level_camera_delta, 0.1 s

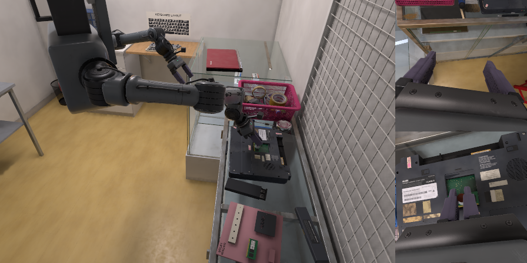R 302 738 904, 64 77 -9, -14 0 -99, 14. L -50 605 1289, 61 74 -28, -41 0 -91, 94. Base. Camera 1758, 1 60 80, 100 -2 0

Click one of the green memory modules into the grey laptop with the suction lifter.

R500505500500500500486 L500500500 B500500500
